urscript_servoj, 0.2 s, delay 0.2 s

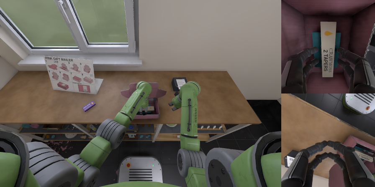R joints 7 -31 68 78 49 -131 -75, 466 -238 942, 20 0 -98, -43 90 -9, 0, tips 19 -8 146, 18 5 146, -18 5 145, -18 -8 145. L joints -27 0 63 26 35 -108 63, 502 -21 845, 0 -1 -100, -100 -3 0, 49, tips 19 31 146, 18 -34 147, -18 -34 147, -18 35 147. Torso joints 762. Base. Head 0 54. Camera 106 -1 1599, 58 0 -81, 0 -100 0
servoj([0.1168, -0.5380, 1.1932, 1.3559, 0.8494, -2.2805, -1.3074]) # right
rq_move(255) # right
set_thumb([0.019, -0.008, 0.146]) # right
set_index([0.018, 0.005, 0.146]) # right
set_middle([-0.018, 0.005, 0.145]) # right
set_ring([-0.018, -0.008, 0.145]) # right
servoj([-0.4756, 0.0069, 1.0984, 0.4533, 0.6087, -1.8863, 1.1044]) # left
rq_move(155) # left
set_thumb([0.019, 0.031, 0.146]) # left
set_index([0.018, -0.034, 0.147]) # left
set_middle([-0.018, -0.034, 0.147]) # left
set_ring([-0.018, 0.035, 0.147]) # left
set_torso([0.762])
set_base([0.000, 0.000, 0.0000])
set_head([0.0009, 0.9490])

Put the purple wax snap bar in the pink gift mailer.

set_thumb([0.019, -0.006, 0.145]) # right
set_index([0.018, 0.001, 0.145]) # right
set_middle([-0.018, 0.002, 0.145]) # right
set_ring([-0.018, -0.004, 0.145]) # right
servoj([-0.4747, -0.0107, 1.1828, 0.4440, 0.6525, -1.9712, 1.1468]) # left
rq_move(161) # left
set_index([0.018, -0.032, 0.147]) # left
set_middle([-0.018, -0.032, 0.147]) # left
set_ring([-0.018, 0.031, 0.147]) # left
set_base([0.000, 0.000, 0.0001])
